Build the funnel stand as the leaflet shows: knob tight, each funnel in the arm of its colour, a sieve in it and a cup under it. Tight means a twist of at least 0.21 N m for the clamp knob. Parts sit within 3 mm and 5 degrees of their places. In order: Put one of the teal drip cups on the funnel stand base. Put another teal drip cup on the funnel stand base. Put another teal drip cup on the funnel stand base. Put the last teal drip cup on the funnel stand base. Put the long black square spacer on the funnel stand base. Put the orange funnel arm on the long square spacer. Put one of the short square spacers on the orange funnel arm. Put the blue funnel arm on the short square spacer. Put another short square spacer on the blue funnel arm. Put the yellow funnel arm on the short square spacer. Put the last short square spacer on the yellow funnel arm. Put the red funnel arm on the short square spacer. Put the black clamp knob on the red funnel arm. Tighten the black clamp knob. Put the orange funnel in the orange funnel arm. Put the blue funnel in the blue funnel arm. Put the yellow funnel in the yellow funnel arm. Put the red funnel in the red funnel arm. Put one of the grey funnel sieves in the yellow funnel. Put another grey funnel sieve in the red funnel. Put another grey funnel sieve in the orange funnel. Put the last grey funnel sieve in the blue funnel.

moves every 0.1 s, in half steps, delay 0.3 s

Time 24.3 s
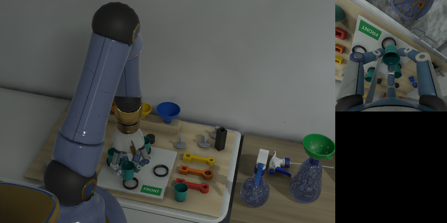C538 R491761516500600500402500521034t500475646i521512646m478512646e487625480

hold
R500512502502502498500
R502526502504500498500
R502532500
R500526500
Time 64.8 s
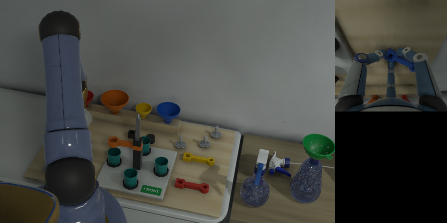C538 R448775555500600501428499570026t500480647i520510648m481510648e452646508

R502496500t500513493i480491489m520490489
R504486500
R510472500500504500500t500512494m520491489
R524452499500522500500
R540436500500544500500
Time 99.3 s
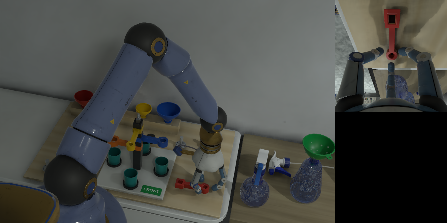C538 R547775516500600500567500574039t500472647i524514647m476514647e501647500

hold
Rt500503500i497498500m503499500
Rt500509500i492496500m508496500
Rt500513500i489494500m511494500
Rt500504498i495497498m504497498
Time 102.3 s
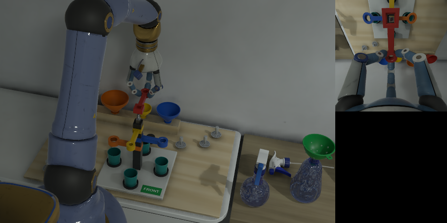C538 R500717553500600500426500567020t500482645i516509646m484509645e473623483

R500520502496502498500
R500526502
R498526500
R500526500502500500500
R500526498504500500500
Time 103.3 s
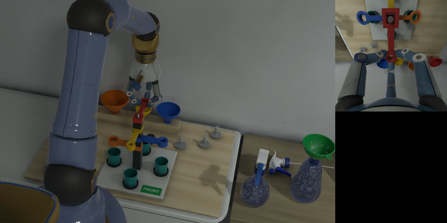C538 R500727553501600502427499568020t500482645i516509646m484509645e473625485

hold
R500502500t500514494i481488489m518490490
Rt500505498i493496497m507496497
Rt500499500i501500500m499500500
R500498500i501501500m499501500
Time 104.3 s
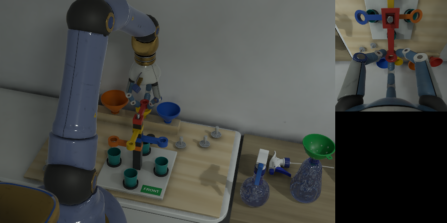C538 R500727553501600503427499568026t500479646i518511646m482511646e473625485

R443434518498534500500
R427428527498552500500
R419432535500564500500
R422458541500564502500t500500501
R438492546500558502500
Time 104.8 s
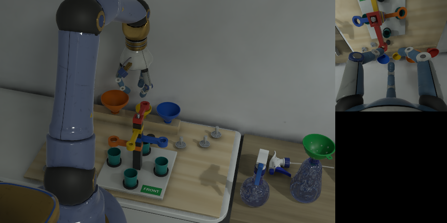C538 R490713556502600503445499583037t500473646i523513646m477513646e467623481

R464536545500560502500
R490570542502568502500
R515596531502578502500
R533608521502584502500
R550614514502588502500
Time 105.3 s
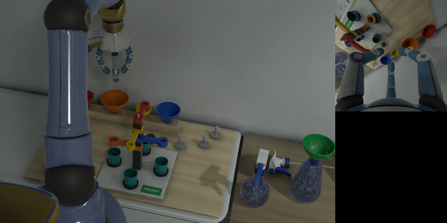C538 R477715567502600501499499600038t500473647i523514646m477514646e460628491

R560614508504588502500
R568612501504582502500
R572606495504574500500
R570598493502560500500
R564584490502542500500
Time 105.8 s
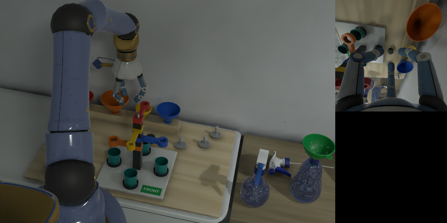C538 R487740571501600500563500578038t500473647i523514646m477514646e460638503

R550562490502524500500
R534540491
R518520495
Re498504504
hold
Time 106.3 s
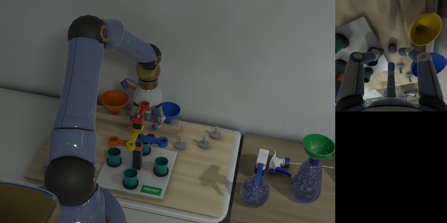C538 R502761569500600500589500546038t500473647i523514646m477514646e467650513

hold
R500508500
R498518498
R496528496
R498532496
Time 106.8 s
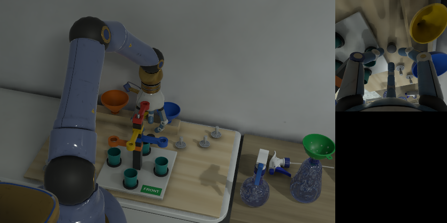C538 R504764568501600500589499546038t500473647i523514646m477514646e468652514

R500534498
R502534500
R504528502
R502520502
R500510500
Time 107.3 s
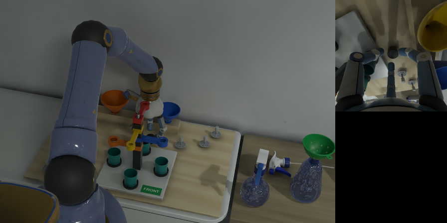C538 R503772568501600500589499546038t500473647i523514646m477514646e469657516

hold
hold
hold
Rt500503500i498499501m502499501
Rt500509500i494496501m506496501
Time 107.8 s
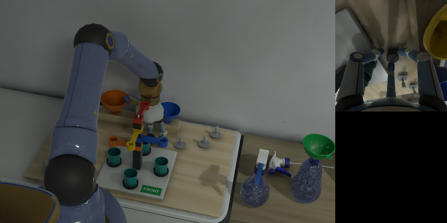C538 R504775568501600500589499546038t500473647i523514646m477514646e470658517

Rt500511500i490494500m510494500
Rt500504499i495497498m505497498
Rt500504497i492496495m508496495
Rt500508495i487493493m513493493
R500496500i488494494m512494494
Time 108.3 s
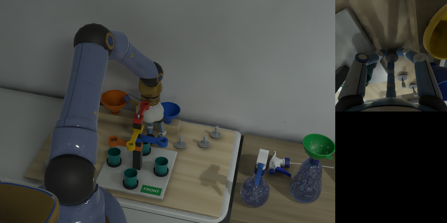C538 R504775568501600500589499546026t500481647i519511648m481511648e470658517

R500478500i489495495m511495495
R498454498
R498422498
R500398500m510494495
R500396500500498502500
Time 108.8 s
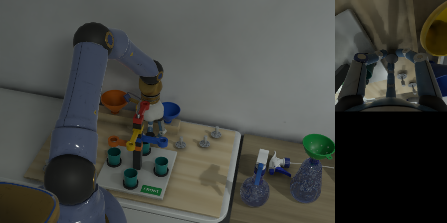C538 R504772568501600500589499546024t500481646i518510646m482510646e469657517

R496408500498492502500
R480420497498472500500
R464428497498448500500
R456430490500426500500
R461432484500412500500
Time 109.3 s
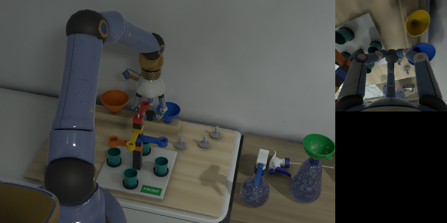C538 R502746568500600501584500554024t500481646i518510646m482510646e467642507

R465434479498406500500
R471438475498404500500e500464454
R475442473498404500500e502466454
R477444469498404500500
R483448465498406500500
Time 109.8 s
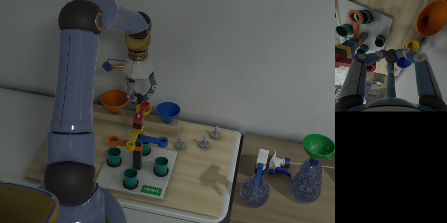C538 R492729564500600501523499597024t500481646i518510646m482510646e466631495

R485450461498406500500
R490452456498406500500
R494454450498406500500
R504462440498406500500
R515474433498406500500
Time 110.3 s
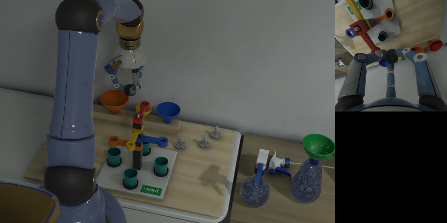C538 R487715554500600501441499581024t500481646i518510646m482510646e468622481

R529498433498412500500
R540520440498422500500
R542534456498448500500
R533532475498476500500
R516518491
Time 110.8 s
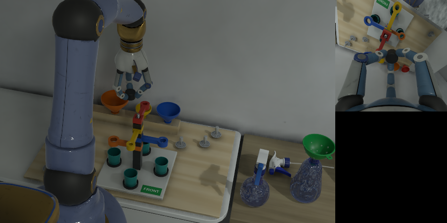C538 R492712538499600501401499515024t500481646i518510646m482510646e470617467

R504506496
hold
R500500500
hold
hold
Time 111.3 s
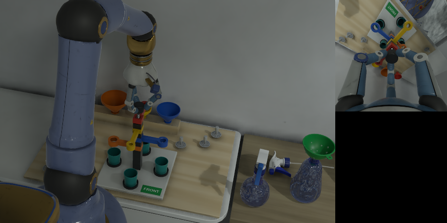C538 R496717534499600500400499504024t500481646i518510646m482510646e471617467

R500502500
R500506500i490494495m511495495
R500510500
R500512500
R500512500
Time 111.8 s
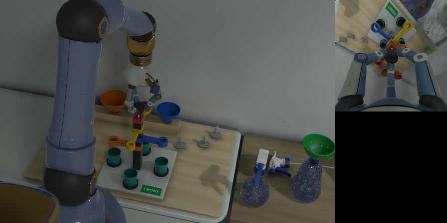C538 R496717534499600500400499504024t500481646i518510646m482510646e472617467

R500510500
R500510500
R500508500
R500508500
R500508500
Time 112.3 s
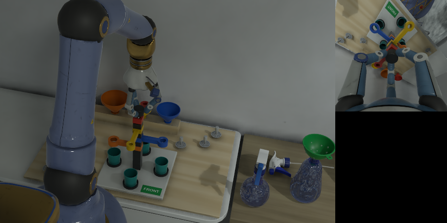C538 R497720535499600500400499504024t500481646i518509646m482510646e472617468

R500508500
R500506500
R500500500
hold
hold
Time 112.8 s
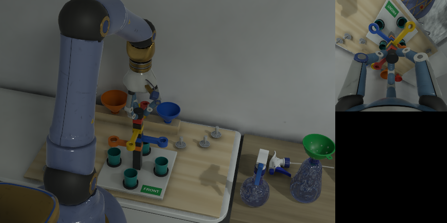C538 R496722534499600500400499504024t500482645i519510646m482510646e472618469

hold
hold
hold
R500500502500504500500
R502500502500538500500i489495495m510493495
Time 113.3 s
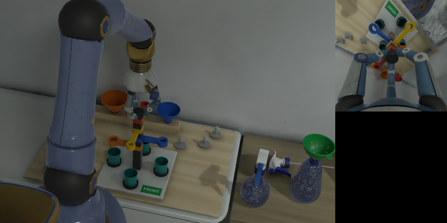C538 R496722534499600500400499504024t500482645i519510646m482510646e472618469

R502500502500580500500
R500500500500604500500
R500502502500610500500i487496495m508493496
R502502502500612500500
R502502502500614500500
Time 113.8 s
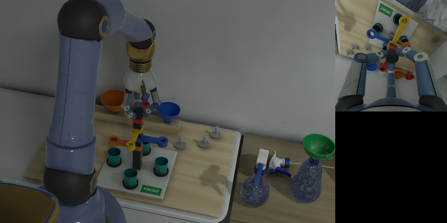C538 R496722534499600500413500549024t500482645i519509646m483511646e471618470

R502502504500612500500
R502502504500612500500
R502502504502612498500
R504502504502612498500i487498495m507494496
R504502502500612500500
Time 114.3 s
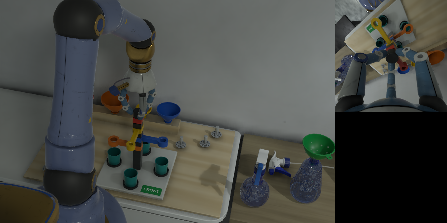C538 R496722534499600500493500600024t500481646i519508646m483510645e469618470

R504500502500612500500
R504500502502612500500
R506502502502612500500i488499496
R506500502500612500500
R506500502500612498500
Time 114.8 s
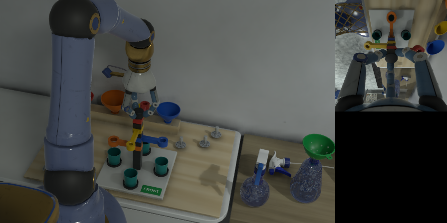C538 R496722534500600500580500560024t500480646i518508645m482508645e467618471

R506502502500610498500
R506500500500612498500
R506500500500612500500t500510496i491498497
R506502498502612500500m511497496
R506502498500612498500
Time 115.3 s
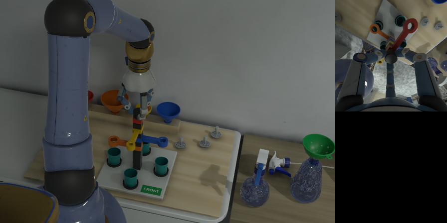C538 R496722535499600500594500466024t500480646i517509645m480508645e464619473

R504500498500612498500
R504500498500612500500
R504502498500612500500i492496496
R504502498500612500500
R504502498500606498500
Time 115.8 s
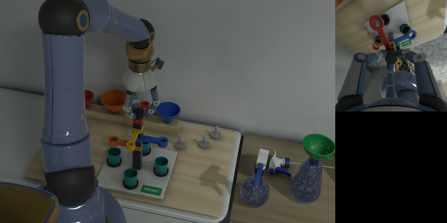C538 R496722535499600501523501403024t500481646i517510646m480509646e461619474

R504502498500572500500
R504500498498532500500
hold
R502502498
Rt500506497i493495497m509495496
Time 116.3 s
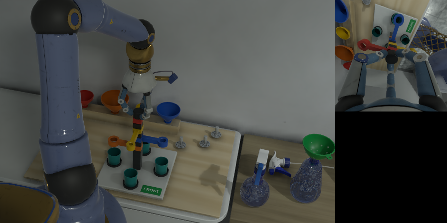C538 R496722535499600500453500412023t500482645i517510646m481510646e458620475

Rt500502499i497498499m504498499
Rt500499500i500501500m499500500e492502504
R502502498t500499500i501501500m499501500
R500502498500494500500t500499500i502501500m499501500e490502502
R500500498500460500500t500498500i502501500m499501500e500498496
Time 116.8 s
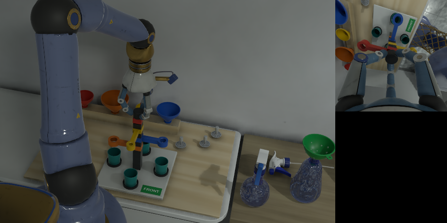C538 R496722535500600500452500412025t500481645i517510646m480510646e457620476

R498500498500418500500t500497500i502501500m498502500
R500500500500394500500
R500500500500388500500i501501500m500501500
R500498500500388500500t500498500i502501500
R500498500500388500500
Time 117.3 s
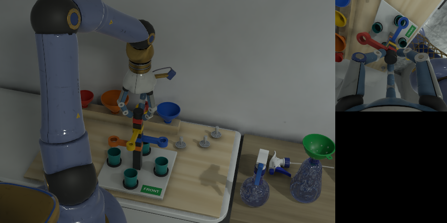C538 R496723534500600500499500400031t500477646i520512646m477512646e459620475

R500500500500388500500
R500500500500390500500t500499501
R500500500500388500500t500499501
R500500500500388500500i501500501
R500500500500388500500t500499500m500501500
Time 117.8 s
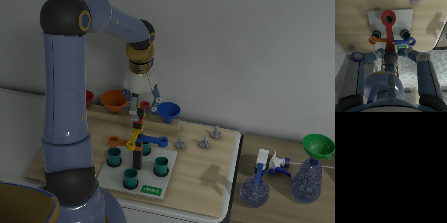C538 R496723535500600500584500446034t500475646i522513646m478512646e463619473

R500500500500390500500
R500498498498390500500
R500498500498388500500
R500500500500388500500
R500500500500388500500
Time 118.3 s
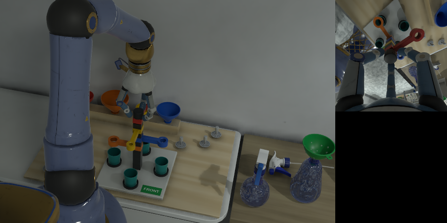C538 R496723534500600500591500541036t500474646i523513647m478513646e467618471

R500500500500388500500
R500500500498388500500
R500500500498388500500
R500500500500388500500
R500500500500390500500
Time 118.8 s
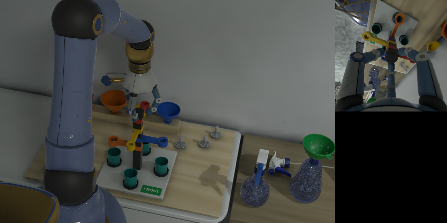C538 R496723534500600500514500599036t500474646i523513647m478513646e469618470

R500500500500388500500
R500500500500388500500
R500500500500388500500
R500498500498388500500
R500498500498388500500
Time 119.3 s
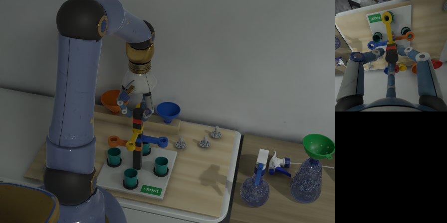C538 R496723534500600500424500564036t500474646i523513647m478513646e472618469

R500500500500388500500
R500500500500388500500
R500500500500388500500
R500500500500392500500
R500500500500416500500
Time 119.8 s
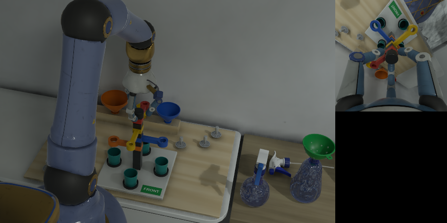C538 R496723534500600500405500470036t500474646i523513647m478513646e474618469

R500500500500446500500
R500500500500462500500
R500500500502466500500
R500500500500466500500
R500500498500466500500e528502491
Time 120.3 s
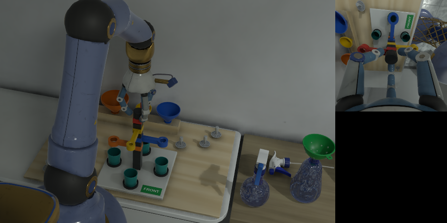C538 R496723535500600500444500417036t500474646i523513647m478513646e475618468

R500500500500474500500e541502488
R502498500
R498498500500496500500
hold
hold
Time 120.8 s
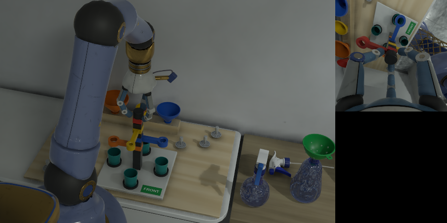C538 R496723534500600500466500406036t500474646i523513647m478513646e481618467

R502500500t500505500i495497499m504497500
Rt500510500m508495500
Rt500505500i495497500m504498500
Rt500499500i496498500m499500500
Rt500499499i496498500
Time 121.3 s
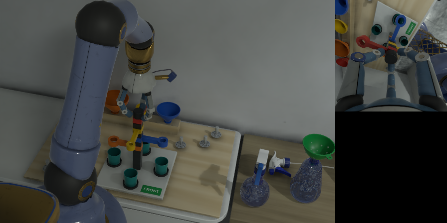C538 R496723534500600500466500406028t500479647i520511646m481511647e481618467

Rt500509497i493496496m510494496
Rt500515494i486492492m517490492
Rt500513495
R500498500500524500500t500514494i485491491m517490491
R500498500500564500500
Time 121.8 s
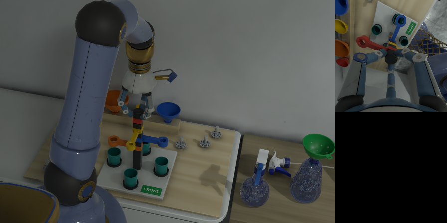C538 R496723534500600500466500406024t500480646i516509646m482510646e481618467

R500498500500596500500
R500498500500608500500i483492491m517488491
R500500500500608500500t500515493i480491489m519487489
R500498500500608500500t500517491i478491487m521485487
R500498500500610500500t500518491i477490486
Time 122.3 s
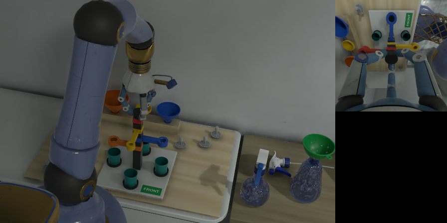C538 R496723534500600500419500441023t500481646i517508646m483512646e479618467

R500500500500608500500m521484486
R500498500500608500500
R500498502500608500500
R500498502500610500500i477491486
R502498502502610500500
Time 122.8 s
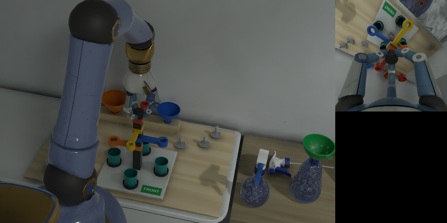C538 R496723534500600500403500523022t500482646i517508646m483512646e477618468

R502498502502608500500
R502498502500608500500i476492487m520484487
R502498502500608500500
R502498502500610500500
R504498502502610500500
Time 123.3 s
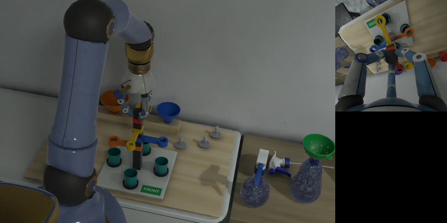C538 R496723534500600500474500597022t500482646i517508646m484511646e475618468

R504500502500610500500
R504498502500608500500
R504498502500608500500
R504500500502608500500t501518491i476493487m520484487
R504500500502610500500
